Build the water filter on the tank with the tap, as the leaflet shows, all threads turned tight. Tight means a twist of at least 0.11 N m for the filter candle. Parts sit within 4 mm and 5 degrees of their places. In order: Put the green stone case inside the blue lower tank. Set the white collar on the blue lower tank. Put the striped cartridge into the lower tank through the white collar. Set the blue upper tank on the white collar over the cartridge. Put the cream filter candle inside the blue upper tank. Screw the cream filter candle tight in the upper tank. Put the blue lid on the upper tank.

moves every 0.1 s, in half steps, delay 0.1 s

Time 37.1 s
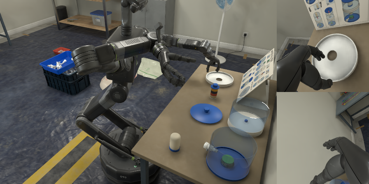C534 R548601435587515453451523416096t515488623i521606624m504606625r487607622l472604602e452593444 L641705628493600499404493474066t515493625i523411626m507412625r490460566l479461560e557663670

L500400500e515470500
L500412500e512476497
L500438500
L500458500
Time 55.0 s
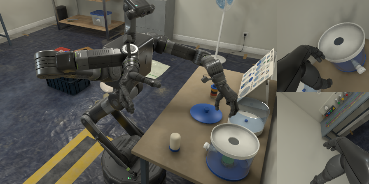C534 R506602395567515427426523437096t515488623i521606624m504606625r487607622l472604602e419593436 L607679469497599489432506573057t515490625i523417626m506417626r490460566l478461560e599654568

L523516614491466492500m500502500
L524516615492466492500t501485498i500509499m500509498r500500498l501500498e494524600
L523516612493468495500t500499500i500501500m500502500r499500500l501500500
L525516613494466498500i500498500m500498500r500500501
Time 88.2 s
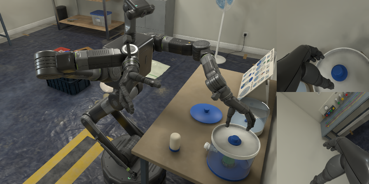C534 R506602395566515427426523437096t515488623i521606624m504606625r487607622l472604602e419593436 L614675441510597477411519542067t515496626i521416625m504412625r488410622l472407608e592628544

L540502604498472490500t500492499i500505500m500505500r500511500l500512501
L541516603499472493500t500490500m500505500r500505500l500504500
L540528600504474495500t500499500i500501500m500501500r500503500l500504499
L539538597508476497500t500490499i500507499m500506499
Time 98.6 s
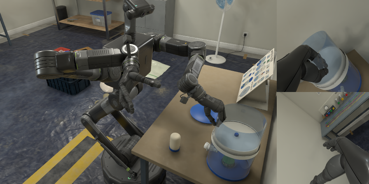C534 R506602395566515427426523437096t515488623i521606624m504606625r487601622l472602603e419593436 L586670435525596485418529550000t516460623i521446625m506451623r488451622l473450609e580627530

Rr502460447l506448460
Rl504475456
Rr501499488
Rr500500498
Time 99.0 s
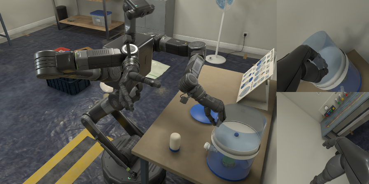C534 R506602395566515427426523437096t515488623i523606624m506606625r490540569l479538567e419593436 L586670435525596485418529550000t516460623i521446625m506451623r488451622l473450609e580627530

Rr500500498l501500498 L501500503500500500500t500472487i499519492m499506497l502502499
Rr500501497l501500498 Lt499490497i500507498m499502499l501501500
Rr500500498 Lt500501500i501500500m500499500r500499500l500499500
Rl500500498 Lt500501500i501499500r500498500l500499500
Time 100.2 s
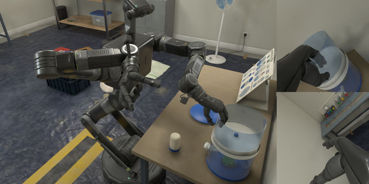C534 R506602395566515427426523437096t515488623i523606624m506606625r490540566l479539560e419593436 L586670435525596486418529550022t515472624i521434625m505436625r488436621l473434609e580627530

Rt500503501i500494501m500497500 L499496502t500502500i500498500m499497500r500497500l500496500
R502502505502496501500t500508501i500489501m500492500 L499486502t500507500i500493500m499491500r500492500l500491500
R503508508504492500500t500512501i501493501m500488500 L499472502
R505516513507484499500t500506500i501495500m500490500 L501448503i500495500
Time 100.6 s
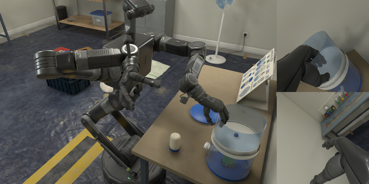C534 R506602395567516428426523437094t515491624i523599625m506603625r490540566l479539560e419593436 L586670435525596486418529550028t515474624i521432625m504432625r488431622l472429609e580626530

R509526519511478500500t500504500i500496500m500495500 L501430507
R512532523514472504500t500505501m500498500 L505424519
R516538524515466505500t500520501i499491501m500492500r500500498l500500498 L508430536
R519540528517464507500t500506500i500498500m500497500r500500499l501500500 L517448562
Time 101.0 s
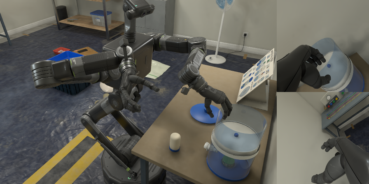C534 R508609399578522442438528427075t515502625i524592626m506593625r490540566l479539560e413608433 L587655437525596485418529550037t515479624i521427625m504426625r488427622l472424609e582617533

R519538528516464509500t500496499i500502500m501501500r500500501 L523468588498500499500
R517538527514466508500l500500501 L529482604
R517538527513466510500r500500501 L530488611e554496593
R516538524514466513500m500501500 L530490611500500500500e547500594
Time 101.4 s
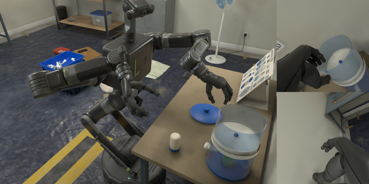C534 R512617405588531464455533417073t515504625i523592626m507591625r490540566l479539560e408613436 L591649452526595484419530550037t515479624i521427625m504426625r488427622l472424609e590614546

R516538522513464514500 L529492610e540502598
R517538521511464516500 L530492611
R518538523508464517500 L530492613501500498500
R518540523506466516500 L532492612
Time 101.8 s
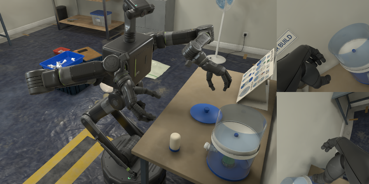C534 R516627411590543494476538411075t515502624i523592626m507592625r490540566l478539560e403614440 L598647477526595484419531550037t515479624i521427625m504426625r488427622l472424609e601615573

R518538523505466518500 L532492612
R518538523503464519500 L530492611
R520538524503464519500 L529492610500500500500
R521538522501466518500 L530490611
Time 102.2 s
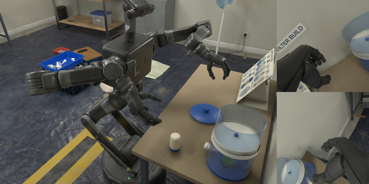C534 R520636416583553517494539408075t515502624i523592626m507592625r490540566l478539560e405615438 L604646501527595483419532550037t515479624i521427625m504426625r488427622l472424609e602616597

R521538522499466517500 L531492609
R520536524497464518500 L531492609500500500500
R520538524495464517500 L530492611
R520536524495466517500 L530492611
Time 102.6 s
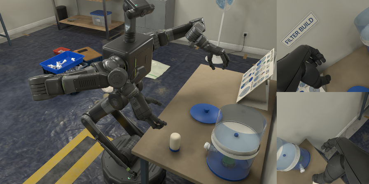C534 R523644422569563536513539409075t515502624i523592626m507592625r490540566l479539560e410618432 L610644523527595483419532550037t515479624i521427625m504426625r488427622l472424609e595621623

R520536524493466517500 L530492611498500499500
R523536523491464516500 L530492611
R523536523489464515500 L531490609
R520536524490466513500 L531490609501498498500
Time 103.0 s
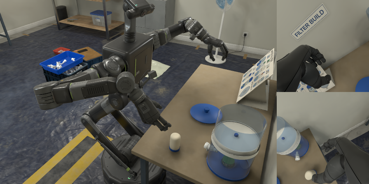C534 R527652427550572548531536412075t515502624i523592626m507592625r490540566l479539560e418624424 L616643546528594482420533550037t515479624i521427625m504426625r488427622l472424609e579627646

R520536524488466512500 L532492607
R521536522486466512500 L528494597
R521536522486464512500 L523492582498500499500
R521536522487464510500 L519494558
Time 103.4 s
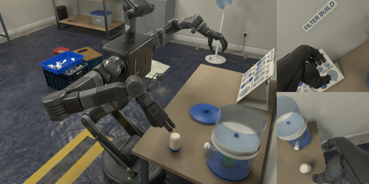C534 R530660432530580551550532419075t515502624i523592626m507592625r490540566l479539560e428633418 L622641568529594482420534549037t515479624i521427625m504426625r488427622l472424609e562632659

R520536524485464509500 L511498535e477512514
R520536524484466506500 L506500516e491510505
R522536525484466506500
R520534524482464505500
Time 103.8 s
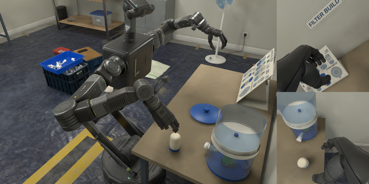C534 R533667437515586549565529430075t515502624i523592626m507592625r490540566l479539560e435639415 L624641574529594481420535549037t515479624i521427625m504426625r488427622l472424609e558634661

R518534525483464504500
R518536525484464502500
R518536525483466499500
R518534525483466499500
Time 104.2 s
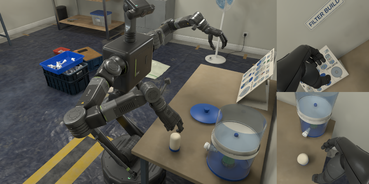C534 R537676442499592538582522448075t515502624i523592626m507592625r490540566l479539560e445648413 L625641575529594481420535549037t515479624i521427625m504426625r488427622l472424609e558634661

R515534526484464497500
R516534524484464497500
R516534524485466495500e520516500
R516534524485466494500
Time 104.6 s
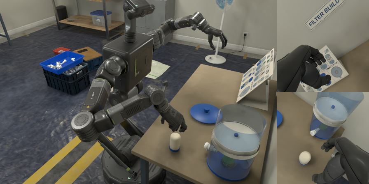C534 R540684447492596525594516468075t515502624i523592626m507592625r490540566l479539560e450652413 L625641575529594482420535549037t515479624i521427625m504426625r488427622l472424609e558634661

R514534523485464494500
R513534525485464494500
R513534525486464492500
R514532523487464490500
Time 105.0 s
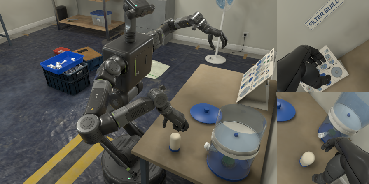C534 R543691452492599512599509492075t515502624i523592626m507592625r490540566l479539560e453656414 L625641575529594481420535549037t515479624i521427625m504426625r488427622l472424609e558634661

R512532523488466488500
R511530520490468489500
R508526517491472490500
R506518511494480493500
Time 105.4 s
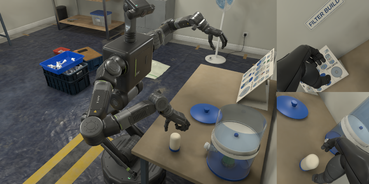C534 R546698456497600502599502516075t515502624i523592626m507592625r490540566l479539560e454660415 L625641575529594481420535549037t515479624i521427625m504426625r488427622l472424609e558634661

R504510506497488497500
hold
R500502500
hold
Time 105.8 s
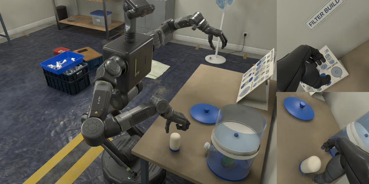C534 R547700457500600500597500524075t515502624i523592626m507592625r490540566l479539560e455660415 L625641575529594481420535549037t515479624i521427625m504426625r488427622l472424609e558634661

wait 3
L499498497
R499498497 L500498496
hold
hold
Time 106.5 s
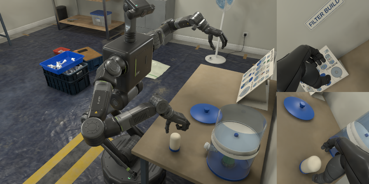C534 R547700457500600500597500523075t515502624i523592626m507592625r490540566l479539560e454660415 L625641574529594481420535549037t515479624i521427625m504426625r488427622l472424609e559634660

hold
R501506498
R503518499
R503536499
R501550498
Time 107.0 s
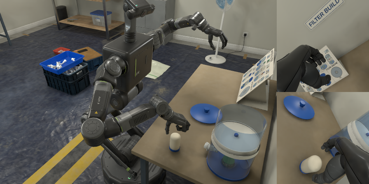C534 R547702457499600500597500523075t515502624i523592626m507592625r490540566l479539560e454661415 L625641574529594481420535549037t515479624i521427625m504426625r488427622l472424609e559634660

R501552498499500497500
R501548498
R500536500
R501524498
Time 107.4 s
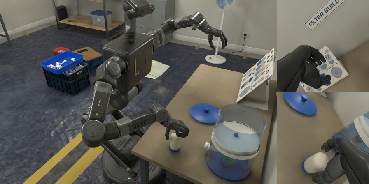C534 R547713457500600500597500523075t515502624i523592626m507592625r490540566l479539560e453665417 L625641574529594481420535549037t515479624i521427625m504426625r488427622l472424609e559634660

R501510498
hold
R498500499
Rt500503500i500499500m500497500
Rt500509500i500494500m500492500
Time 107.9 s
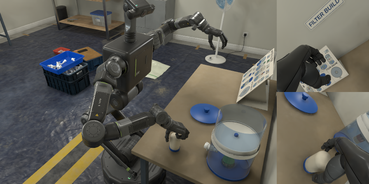C534 R547715457501600500597499523075t515502624i523592626m507592625r490540566l479539560e453666417 L625641574529594481420535549037t515479624i521427625m504426625r488427622l472424609e559634660

Rt500512500i500490500m500488500
Rt500512500i500490500m500488500
Rt500511500i500490500m500489500
Rt500503500i500490500m500495500
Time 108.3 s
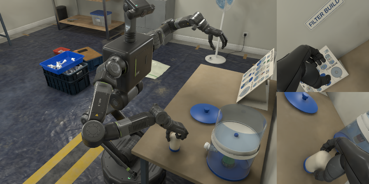C534 R547715457501600500597499523051t515514624i523582626m507579625r490540566l479539560e453666417 L625641574529594481420535549037t515479624i521427625m504426625r488427622l472424609e559634660

Rt500497500i500495500m500500499
Rt500507499i500496499m500495499
Rt502526495i499490498m499488497r500500497l500500498
Rt504542488i498482496m499480494l501500497
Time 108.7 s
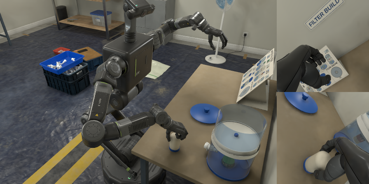C534 R547715457501600500597499523048t515514624i524576626m507577625r490540566l478539560e453666417 L625641574529594481420535549037t515479624i521427625m504426625r488427622l472424609e559634660

R500496500t504545484i498479494m499478492r500500497
R500488500t504545484i498476494m500476492r500500497l501501497
R501478498r500500497
R501458498t503541486i498478495m500477493r500500497l500500498
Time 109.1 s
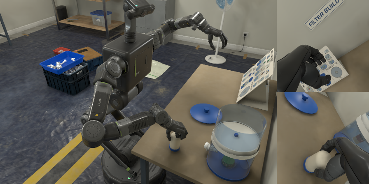C534 R547713457501600500597500523045t515516624i524576625m507576625r490540561l479540555e453665417 L625641574529594481420535549037t515479624i521427625m504426625r488427622l472424609e559634660

R501436498t503536489i498481496m499481494r500500497l500500498
R501414498t502528493i498486497m499485495l500500498
R500398500t502520496i498490498m499488497r500501497l500501498
R500390500t501515498i498492499m500491498l500501498
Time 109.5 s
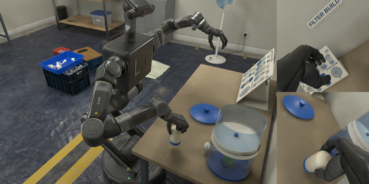C534 R547697457501600500597499523045t515515624i524576625m506576625r490540558l479540553e455660415 L625641574529594481420535549037t515479624i521427625m504426625r488427622l472424609e559634660

R501390498t501513498i499493499m500492498
R501390498t501517497m500491498r500501499l500501499
R500392500t502526495i499489498m500488497r499502500
R498402499t503537489i498483496m500482494
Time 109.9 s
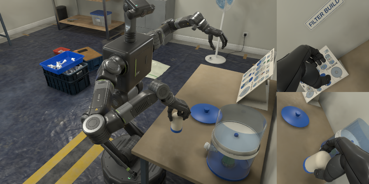C534 R547677457501600500597499523046t515515624i524576626m506576625r490541557l478542551e459654413 L625641574529594481420535549037t515479624i521427625m504426625r488427622l472424609e559634660

R500420500t504543486i497479495m500479493r500501500
R501442498m499478493r500501499
R501464498t503541487
R499482497t503537489i498481496m500480494
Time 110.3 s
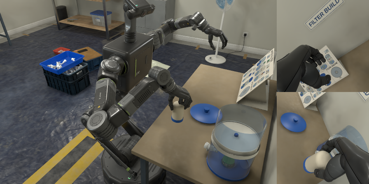C534 R547662457501600500597499523045t515516624i523576625m505576625r490543556l478542551e466648411 L625641574529594481420535549037t515479624i521427625m504426625r488427622l472424609e559634660

Rt502532492i499484497m501483495
Rt502526494i499487498m501486496
Rt501522496i499489498m500488497
Rt501518497i498491498m500490497
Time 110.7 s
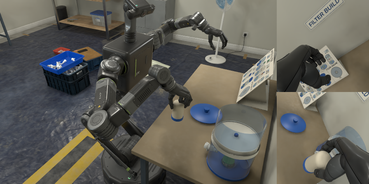C534 R547661457501600500597499523045t515515624i524576626m507576626r490543556l478542551e466648411 L625641574529594481420535549037t515479624i521427625m504426625r488427622l472424609e559634660

Rt501516498i499492499m500491498 B502503500
Rt501518497m500490497 B509511499
Rt502527494i498488498m500487496 B519522499
R512500503499500502500t503536490i498484496m499483494 B527532499
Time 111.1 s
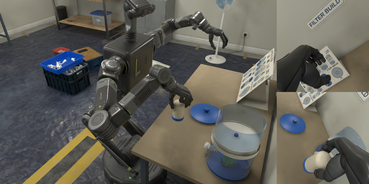C534 R551661458501600500597499523046t515514624i524575626m507576626r490543556l478542551e471648413 L628639575530594482420535549037t515479624i521427625m504426625r488427622l472424609e565634662

Rt503539489i498482496m499481494 B533540499
B537544498
Rt503537490 B538544498
Rt503534491i498484496m500483494 B535542498
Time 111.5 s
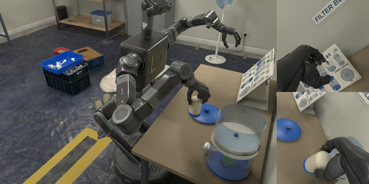C534 R576661466500600500597500523045t515515625i524575626m506575626r490543556l478542551e494648421 L654641583529594481420534549037t515479624i521427625m504426625r488427622l472424609e588634670

Rt502530493i498486497m500485495 B530536498
Rt502526495i498488498m500487496 B523527499
Rt502524495i498489498m500488496 B514516499
Rt501522496i498490498m500489497
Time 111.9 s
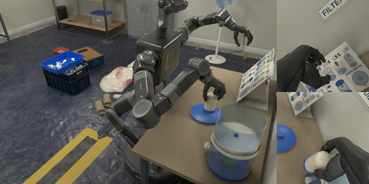C534 R591661471500600500597500522045t515515625i524575626m506575625r490543556l478542551e507648425 L670641588528594481420534549037t515479624i521427625m504426625r488427622l472424609e602634674

hold
Rt502527494i499488498m500487496
Rt502532492i499485497m500484495
Rt503535491i498484497m500483495
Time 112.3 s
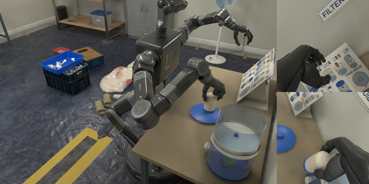C534 R589661470501600500598499522045t515515625i524575626m506575625r490543556l478542551e508648426 L668640587529594481421535550037t515479624i521427625m504426625r488427622l472424609e604634674

R506498502m500483494
Rt502533491
Rt502532492m500484495
Rt502531493i498485497
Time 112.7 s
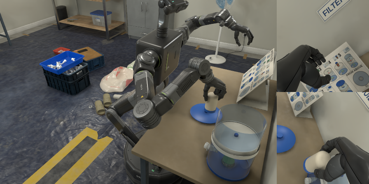C534 R591661471500600500597500522045t515515625i523575626m506575625r490543556l478542551e509648426 L669641587529594481420534550037t515479624i521427625m504426625r488427622l472424609e604634674

Rt502529493i499486497m500485495
Rt501528494i499487498m500486496
R501492498t501526495i499488498m500487496
R502480494500502500500t501525495
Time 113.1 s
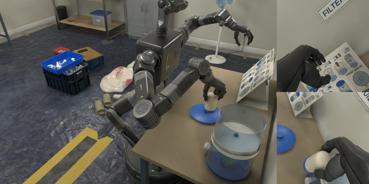C534 R591661471500600500597500522045t515515625i524575626m506576625r490543556l478542551e509648426 L669641587529594481420535550037t515479624i521427625m504426625r488427622l472424609e604634674

R505460489500504500500t501524495i498489498m500488496
R508440482500506500500
R511420474500508500500t502526494i498488497m500487496
R513406469500510500500t502531492i498485497m500484495
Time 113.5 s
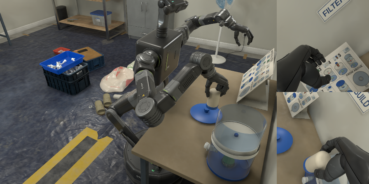C534 R592652468500600500598500519046t515515624i524576626m506576625r490543556l478542551e512645426 L669641587529594481420535550037t515479624i521427625m504426625r488427622l472424609e604634674

R519408460500514500500t502534491i498484496m500483494
R524420449500518500500t503536490i498483496m500482494
R532446431500524500500
R539468414500530500500t503534491i498484497
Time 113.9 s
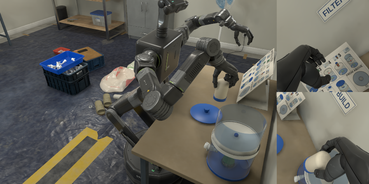C534 R596634459500600500600500508045t515515624i523575625m506576625r490543556l478542551e520637426 L669641587529594481420535550037t515479624i521427625m504426625r488427622l472424609e604634674

R544488403500534500500t502532492m500483495
R545498402498536499500t502530493i498486497m500484495
R543508410498532499500t502528494i498487498m500486496
R537514424498528499500t502526494
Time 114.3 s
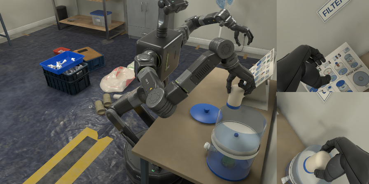C534 R605632440500600500599500484045t515515625i523575626m506576625r490543556l478542551e523634426 L669641587529594481420535550037t515479624i521427625m504426625r488427622l472424609e604634674

R524516445498520499500i499488498m500487496
R515514465499512497500t501525495
R507508483499506497500t501526495m500486496
Rt502527494i498487497
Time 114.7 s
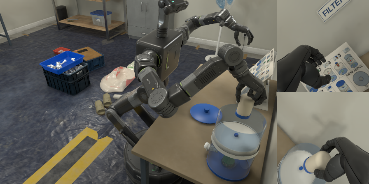C534 R610636430500600500596500472045t515515624i524576626m506576625r490543556l478542551e525634426 L669641587529594481420534550037t515479624i521427625m504426625r488427622l472424609e604634674

hold
Rt502529493i498487497m500485495
Rt502532492i498485497m500484495
Rt502534492i498484497m500483495
Rt503534491
R497496501t503532492i498485497
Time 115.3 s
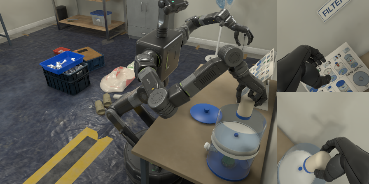C534 R610636429500600500596500471045t515515625i523575626m506576625r490543556l478542551e525634426 L669641587529594481420534550037t515479624i521427625m504426625r488427622l472424609e604634674

Rt502530493m500484495
Rt502529493i498486497m500485495
Rt502528493
Rt502528494i499487498
hold
R497500501
R497510501502500501500
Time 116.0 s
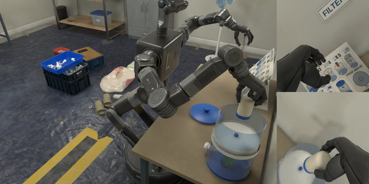C534 R610636429500600500596500471045t515515625i524575626m506576625r490543556l478542551e525634426 L669641587529594481420534550037t515479624i521427625m504426625r488427622l472424609e604634674

R497526501t502527494m500486496
R497550501
R496572498t502526495i498488498
R496586498
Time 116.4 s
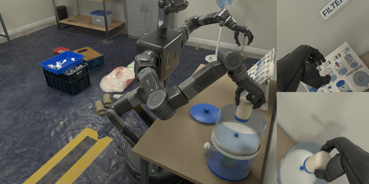C534 R610641430500600500596500471045t515515624i524575626m506576625r490543556l478542551e523637426 L669641587529594481420534550037t515479624i521427625m504426625r488427622l472424609e604634674

R498586499
R499568502
R497546501t502528494
R498528499
